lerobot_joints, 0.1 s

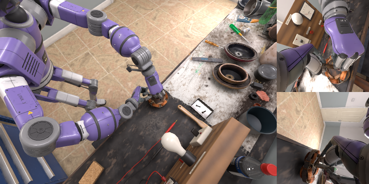R joints -64 123 59 90 14 19 -5, 600 -197 72, 80 18 -57, -22 98 0, 0, tips 15 38 124, 17 54 125, 7 44 73, -10 40 64. L joints 107 -14 -83 37 76 -44 -34, 644 -202 108, 33 8 -94, -22 97 0, 9, tips 15 -33 124, 21 -59 125, 4 -56 125, -12 -52 122. Torso joints 376. Camera 581 -500 757, -5 43 -90, 100 -3 -7
{"right_j1.pos": -64.1, "right_j2.pos": 122.9, "right_j3.pos": 59.1, "right_j4.pos": 89.9, "right_j5.pos": 14.0, "right_j6.pos": 19.4, "right_j7.pos": -5.1, "right_grip.pos": 0, "right_thumb_x.pos": 15.5, "right_thumb_y.pos": 38.2, "right_thumb_z.pos": 124.0, "right_index_x.pos": 16.5, "right_index_y.pos": 54.4, "right_index_z.pos": 125.3, "right_middle_x.pos": 6.5, "right_middle_y.pos": 43.7, "right_middle_z.pos": 72.5, "right_ring_x.pos": -10.0, "right_ring_y.pos": 40.0, "right_ring_z.pos": 64.2, "left_j1.pos": 106.8, "left_j2.pos": -13.6, "left_j3.pos": -82.6, "left_j4.pos": 37.0, "left_j5.pos": 75.9, "left_j6.pos": -44.5, "left_j7.pos": -34.5, "left_grip.pos": 9, "left_thumb_x.pos": 15.0, "left_thumb_y.pos": -33.5, "left_thumb_z.pos": 123.8, "left_index_x.pos": 21.1, "left_index_y.pos": -58.7, "left_index_z.pos": 125.2, "left_middle_x.pos": 3.8, "left_middle_y.pos": -56.4, "left_middle_z.pos": 125.3, "left_ring_x.pos": -12.4, "left_ring_y.pos": -52.2, "left_ring_z.pos": 121.8, "t1.pos": 376.3}

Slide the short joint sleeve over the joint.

{"right_j1.pos": -60.6, "right_j2.pos": 123.2, "right_j3.pos": 55.3, "right_j4.pos": 90.8, "right_j5.pos": 18.2, "right_j6.pos": 19.5, "right_j7.pos": -7.8, "right_grip.pos": 0, "right_thumb_x.pos": 16.3, "right_thumb_y.pos": 49.7, "right_thumb_z.pos": 120.7, "right_index_x.pos": 18.2, "right_index_y.pos": 44.5, "right_index_z.pos": 121.7, "right_middle_x.pos": 6.5, "right_middle_y.pos": 43.7, "right_middle_z.pos": 69.7, "right_ring_x.pos": -10.0, "right_ring_y.pos": 40.0, "right_ring_z.pos": 61.3, "left_j1.pos": 107.0, "left_j2.pos": -13.4, "left_j3.pos": -82.6, "left_j4.pos": 37.4, "left_j5.pos": 75.8, "left_j6.pos": -44.6, "left_j7.pos": -34.2, "left_grip.pos": 0, "left_thumb_x.pos": 14.5, "left_thumb_y.pos": -45.6, "left_thumb_z.pos": 119.8, "left_index_x.pos": 20.6, "left_index_y.pos": -50.6, "left_index_z.pos": 122.8, "left_middle_x.pos": 4.5, "left_middle_y.pos": -51.1, "left_middle_z.pos": 123.1, "left_ring_x.pos": -12.4, "left_ring_y.pos": -52.6, "left_ring_z.pos": 121.8, "t1.pos": 375.4}
